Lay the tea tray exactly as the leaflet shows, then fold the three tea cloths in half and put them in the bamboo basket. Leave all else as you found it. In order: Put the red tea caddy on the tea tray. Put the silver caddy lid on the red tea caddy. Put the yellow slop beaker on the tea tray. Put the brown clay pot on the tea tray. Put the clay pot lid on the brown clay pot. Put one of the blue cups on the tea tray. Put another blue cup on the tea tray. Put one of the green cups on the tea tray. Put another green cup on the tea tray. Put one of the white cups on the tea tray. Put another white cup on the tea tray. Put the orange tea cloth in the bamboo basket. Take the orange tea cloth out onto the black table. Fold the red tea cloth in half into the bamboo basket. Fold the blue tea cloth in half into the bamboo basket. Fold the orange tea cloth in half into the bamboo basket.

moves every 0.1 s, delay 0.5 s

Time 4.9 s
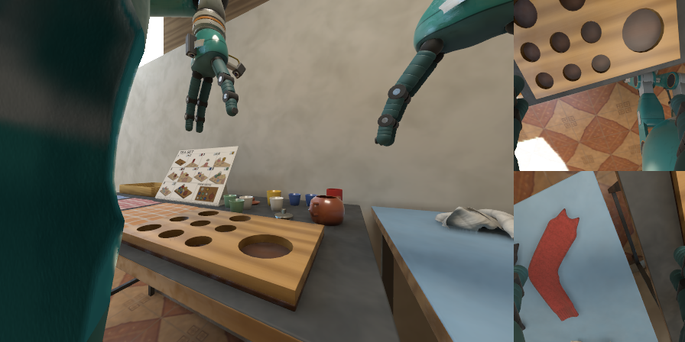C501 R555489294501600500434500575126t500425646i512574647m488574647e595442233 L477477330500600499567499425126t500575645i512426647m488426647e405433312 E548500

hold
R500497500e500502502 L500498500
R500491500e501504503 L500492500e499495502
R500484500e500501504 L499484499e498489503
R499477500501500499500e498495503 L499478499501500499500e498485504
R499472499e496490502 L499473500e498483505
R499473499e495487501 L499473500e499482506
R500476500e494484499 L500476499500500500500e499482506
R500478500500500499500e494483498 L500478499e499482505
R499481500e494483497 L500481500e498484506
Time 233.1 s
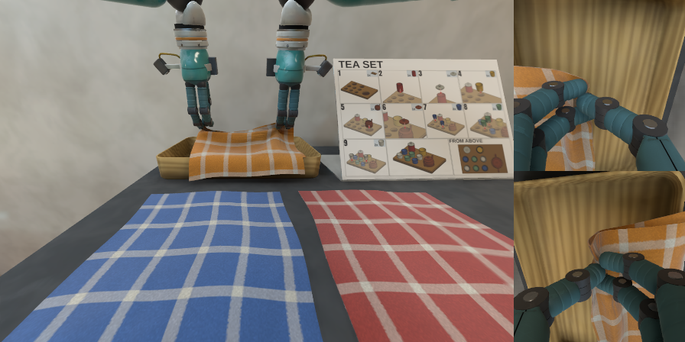C522 R514513362500596528501528404000t500497642i512508643m488502647e574463302 L466512364500596527499473596000t500489639i512481645m488491644e410461299 E500523

R500511515504500500500 L500511515504500500500
R500511513503500500500 L500510514503500500500
R500509512502500500500 L499509512502500500500
R500508511502500500500 L500508510502500500500
R500507509502500500500t500520488 L500507508502500500500
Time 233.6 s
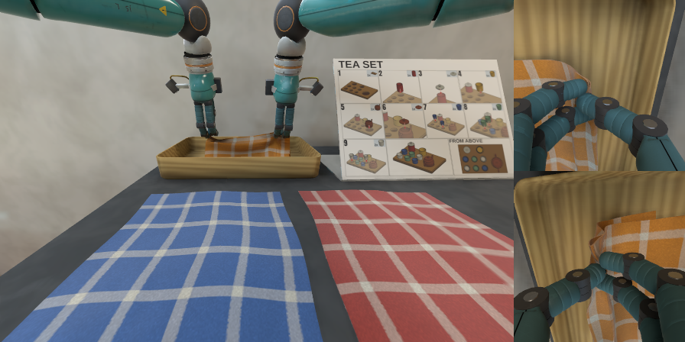C522 R514520372500594535501535406000t500497642i512508643m488502647e570467303 L466520375500594535500465594000t500489639i512481645m488491644e415465300 E500523

R500505507502500500500 L500505507502500500500
R500504505502500500500 L500504506502500500500
R500503504 L500503505
R499502503i500489495 L500502503
hold
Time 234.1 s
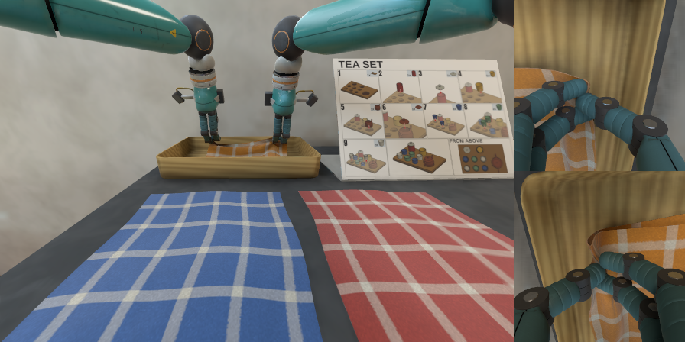C522 R514525379500592539501539408000t500497642i512508643m488502647e566470303 L466524381500592539500461592000t500489639i512481645m488491644e418468301 E500523

R500500500
hold
hold
hold
R500502502 L500502501
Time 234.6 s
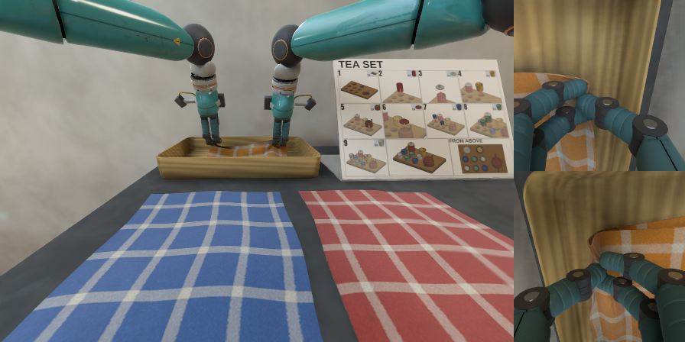C522 R514527381500591540501540409000t500497642i512508643m488502647e565471303 L466526383500592540500460592000t500489639i512481645m488491644e420469301 E500523

R500504504 L500504504
R500507506501500500500 L500507506501500500500
R500509508 L500509507
R500509508501500500500 L500509508501499500500
R500508507 L499507507
R501506505501500500500 L500505505501500500500
R500504503 L500504504
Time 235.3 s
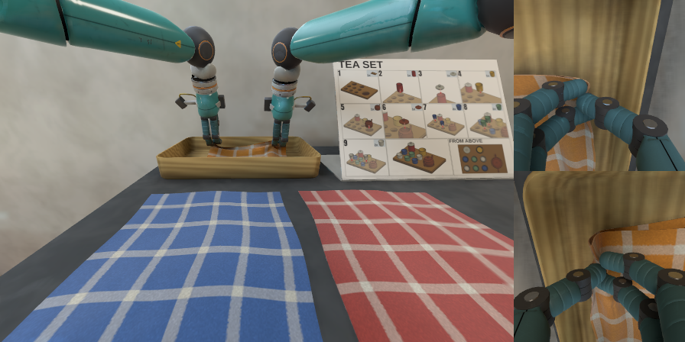C522 R514529383500591541501541409000t500497642i512508643m488502647e564472303 L466527385500591541500459591000t500489639i512481645m488491644e421470301 E500523

hold
hold
hold
Rt500516490i500491496m500480489 Lt500491492i500515494m500510495
Rt500501497i500501500m500497495 Lt500509501i500507498m500500499
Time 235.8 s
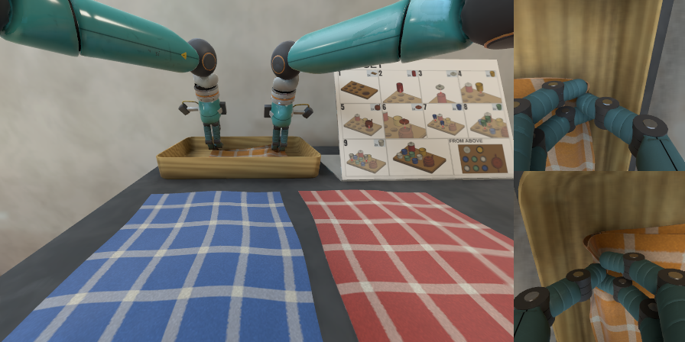C522 R514532386500591542501542409000t500497642i512508643m488502647e561474303 L466531388500591542499458591000t500489639i512481645m488491644e424472302 E500523

Rt500484502i500512503m500516499 Lt500529506i500497500m500488502
Rt500477503i500516503m500519499 Lt500530506i500493501m500484503
Rt500474505i500516503m500524501 Lt500526505i500490502
Rt500486502i500509501m500515501 Lt500515501
Rt500496501m500507501 Lt500509501i500497501
Rm500501500
hold
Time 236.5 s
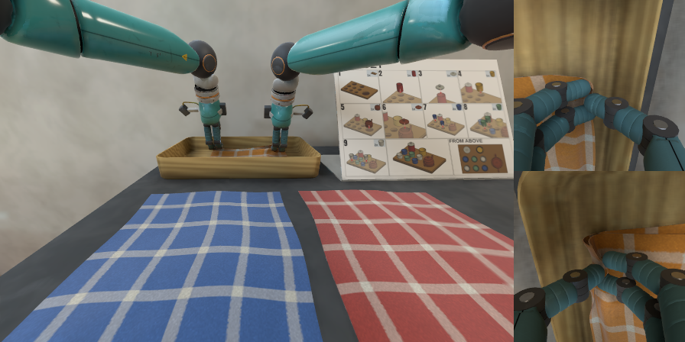C522 R514532386500591542501542409011t500486643i512517645m488512646e561474303 L466531388500591542499458591011t500510644i512481645m488484645e424472302 E500523

Lt500503500
R500500501
R500499501i500499500 L500499501
R499498501 L500498501
R500497502 L500497502
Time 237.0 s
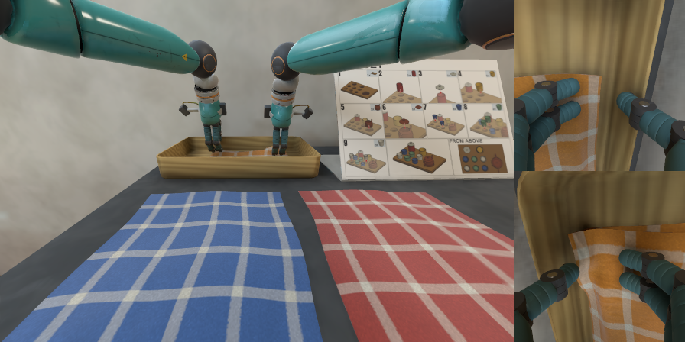C522 R514532386500591542501542409035t500474646i512526646m488526647e561474303 L466531388500591542499458591033t500525646i512474647m488475646e424472302 E500523

R500497502 L500497503
R500498503 L500498503
R500498504 L500498504
R500497504 L500497504t500500501
R500496504501500500500 L500495504501500500500
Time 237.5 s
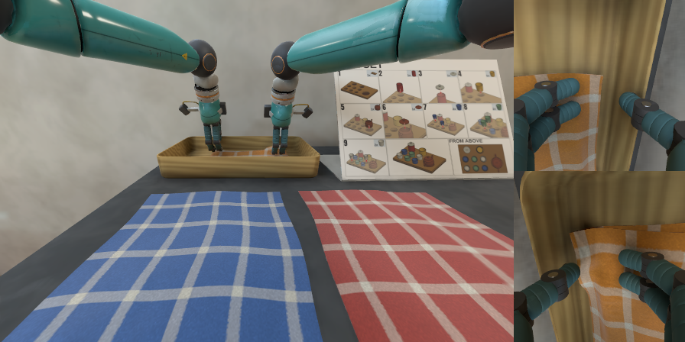C522 R514532387500591542501542409034t500474646i512525646m488526647e560473303 L466530389500591542499458591035t500527645i512474647m488475646e425472302 E500523

R499494504503500501500 L500493504503501500500
R499491502504500501500 L500491503504501500500
R500488501502500500500 L500489501502500500500
R501486499 L500486499t500501500
R501483497 L500484496
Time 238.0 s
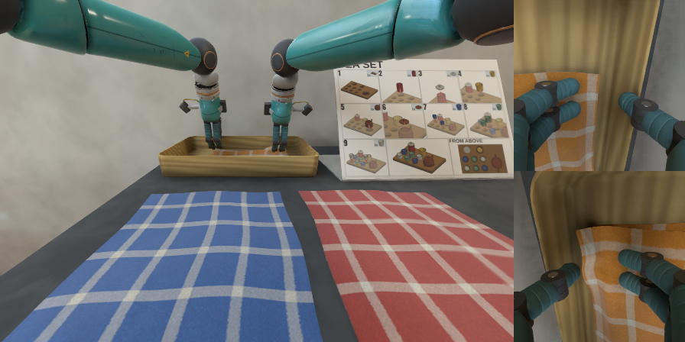C522 R514530389500590543501543410034t500474646i512525646m488526647e558473304 L466529391500590543499457590034t500526646i512474647m488475646e427471302 E500523

R501483494 L500483494
R500484492 L500483492t500500499
R500486491 L500486491
R500488492 L500489492
R500492495 L500493495
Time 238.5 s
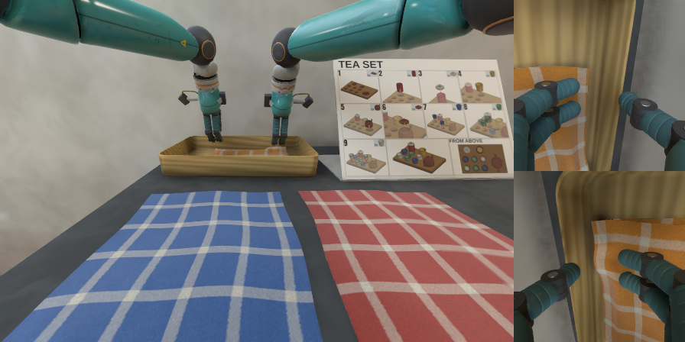C522 R514523389499589546500546411034t500474646i512525646m488526647e561470304 L466522391500589545499455589035t500527646i512474647m488475646e424468302 E500523

L500497498
hold
hold
R501498496499500500500t500492500i500508500m500508500 L500498497499500500500t500508501i500493500m500492501
R503496493497500500500 L499496493497500500500
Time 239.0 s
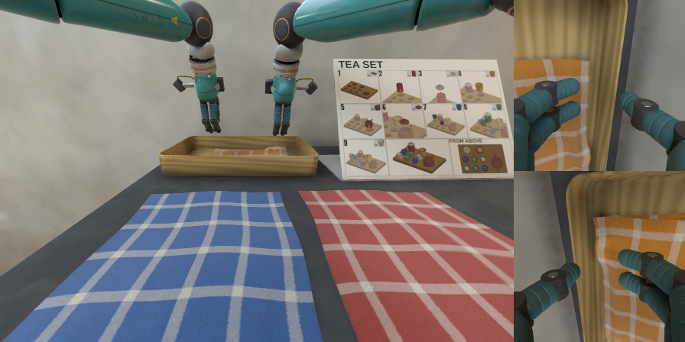C522 R514516385499589546500546411034t500474646i512525646m488526647e565466304 L466515387500589546500454589035t500527645i512474647m488475646e420464301 E500523

R504494490495500500500 L497494488495500500500t500506500m500493500
R505492487494500500500m500503500 L496493485493500500500
R507490483493500500500 L496491481492500500500
R508489481492499499500 L496489478491500500500
R508488481491500499500 L495489478490500500500
R507488481491500500500e507489499 L495490479490500500500
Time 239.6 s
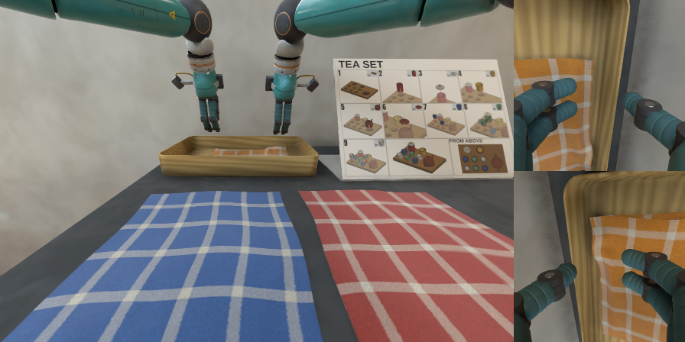C522 R515515382499590543500543410047t500468646i512531646m488532647e567465303 L466514384500590543499457590047t500533646i512469647m488469647e418463301 E500523

R506490483492500500500 L496491481491500500500
R506491485493500500500 L496492483493500500500
R505492487495500500500 L497493486494500500500
R504494489496500500500 L498495488495500500500
R503496492496500500500 L498496491496500500500
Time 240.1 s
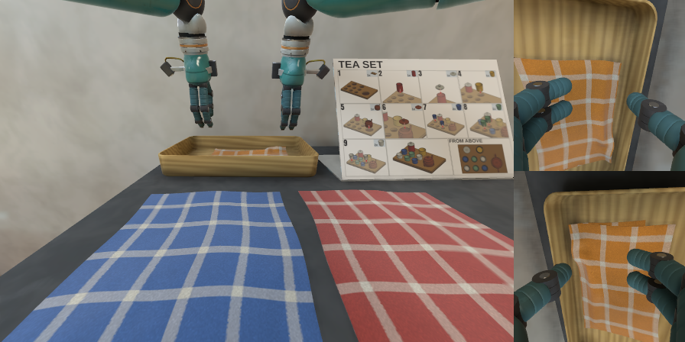C522 R518509372500596529501529404050t500466646i512533646m488533647e571461303 L463508373500596528499472596049t500534645i512468647m488467646e415459300 E500523

R502497495497500500500 L498497494497500500500
R501498498 L499498497498500500500
hold
hold
hold
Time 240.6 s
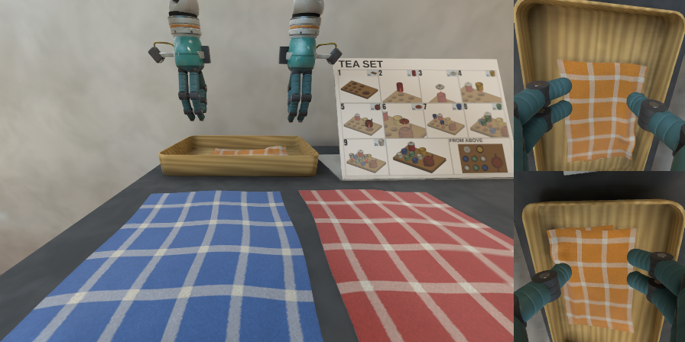C522 R521505365500598519501519402050t500466646i512533646m488533647e574459302 L461504365500599516500484599049t500534645i512467647m488467646e412457299 E500523

R498503503501500500500t500509500i500492500m500492500 L502504503502500500500t500492500i500509500m500508500
R497507506503500500500t500512500i500488500m500488500 L504507507503500500500t500488500i500513500m500512500
R496512510505500500500t500513500i500488500m500488500 L505511510505500500500t500488500i500513500m500512500
R494514513506500500500t500513500i500488500m500488500 L507514512506500500500t500488500i500513500m500512500
R493515514506500500500t500512500i500488500m500488500 L508516514507500500500t500488500i500511500m500512500
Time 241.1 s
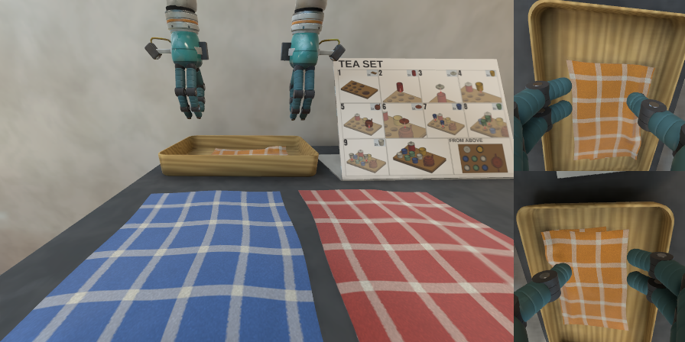C522 R522504364499598517501517402050t500466646i512533646m488533647e575458302 L461504363500599514500486599049t500534645i512467647m488467646e413457299 E500523

R493516515507500500500t500504498i500497499m500497499 L508516515508500500500t500495500i500506500m500505500
R493517515508500500500t500513495i500490497m500490497 L507516515508500500500t500495500i500505499m500505500
R493517515508500500500t500502499i500499499m500498499 L508516515508500500500t500497499i500504499m500502499
R494517515508500500500t500511497i500491498m500491498 L508516516508500500500t500492497i500507497m500507498
R494517515508500500500t500516492i500487495m500487495 L508517515508500500500t500498499i500502499m500502499
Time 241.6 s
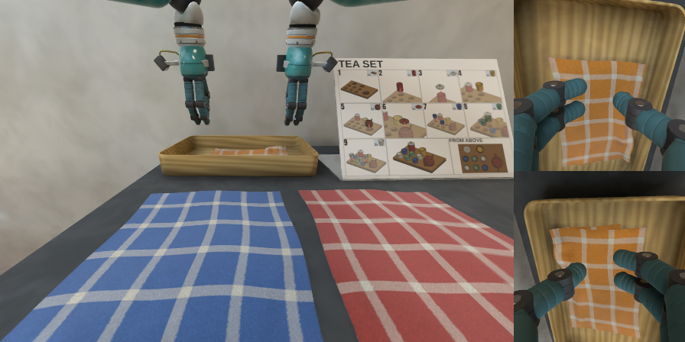C522 R519510370500597526501526403017t500483646i512517647m488517647e572462303 L464510369500597523500477597017t500517645i512484647m488483647e415460300 E500523

R494518513506500500500t500498501i500501501m500501501 L507519513507500500500t500494498i500504499m500505499
R496520511505501500500t500503499i500497499m500496499 L504520511506500500500t500501501i500499501m500499501
R497521508t500490505i500505503m500505503 L503521508t500497499i500503499m500503499
R499520506 L501521506t500504502i500497501m500498501
R500517504 L500517504
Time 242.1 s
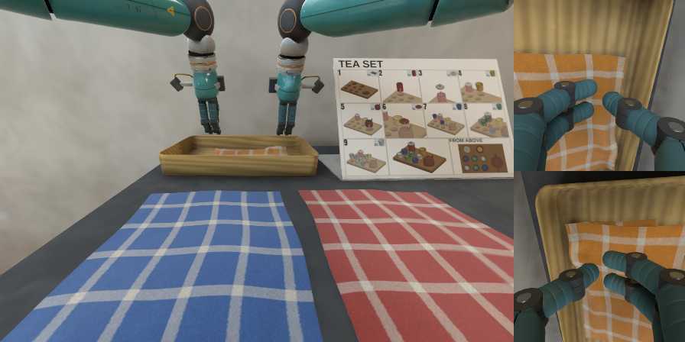C522 R515519378500592540501540408000t500496641i512507644m488507644e569467303 L469519378500593537500463593002t500509644i512492645m488490645e418466301 E500523

R500514503 L500514502
R500509502 L500510502
R499506501 L500507501
R500503500
hold
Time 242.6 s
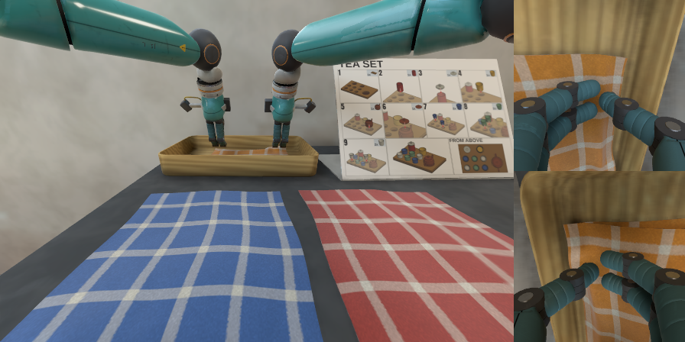C522 R514530383500590544500544410004t500489645i512510646m488510646e565473303 L470530383500591542500458591003t500510645i512491646m488490646e421472301 E500523

hold
hold
hold
R500501500 L500501500
hold
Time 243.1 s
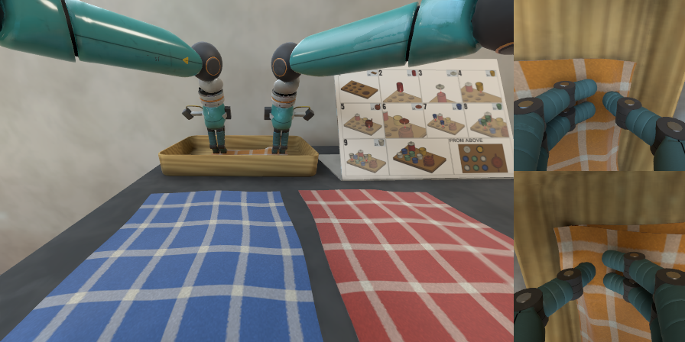C522 R514533383500590544500544410006t500488645i512511646m488511646e564475303 L470533383500591542500458591005t500512645i512490646m488489646e422473301 E500523

R500501500 L500501500
R499501500 L500501500
L500502500
R500501500
L500501500
R501501500
L500501500
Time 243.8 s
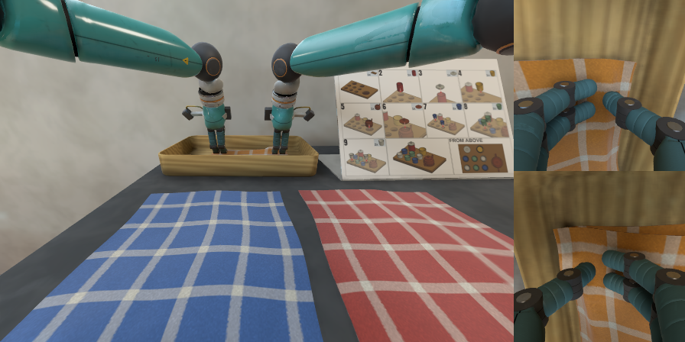C522 R514533383500590544500544410006t500488645i512511646m488511646e564475303 L470533383500591542500458591005t500512645i512490646m488489646e422474301 E500523

R500501500
L500501500
hold
hold
hold
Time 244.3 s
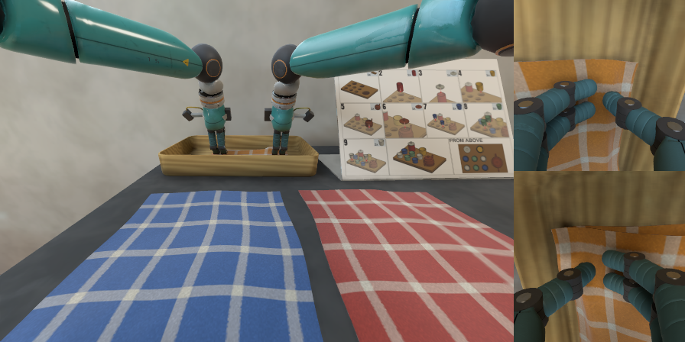C522 R514534383500590544500544410006t500488645i512511646m488511646e564475303 L470534383500591542500458591005t500512645i512490646m488489646e422474301 E500523

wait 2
L500501500
R500501500
L500501500
R500501500 L500501500
R500501500 L500502500
hold
R500501500 L500501500
L500501500
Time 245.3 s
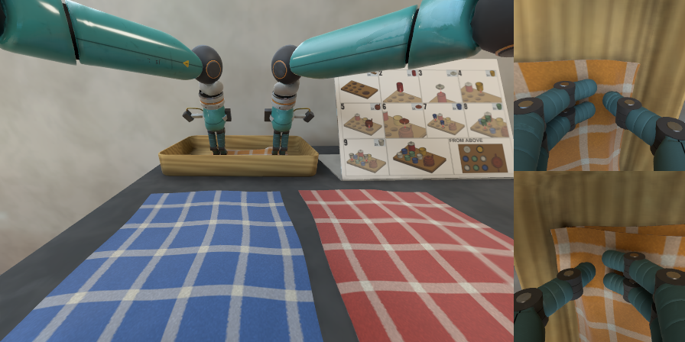C522 R514534383500590544500544410006t500488645i512511646m488511646e564476303 L470535383500591542500458591005t500512645i512490646m488489646e422474301 E500523

R500501501 L500502501
R500501503 L500502502i500499501
R500501504i500501501 L500501503
R500501504 L500501504i500498501
R500501504 L500501505m500499501
R500501504 L500501504i500497501
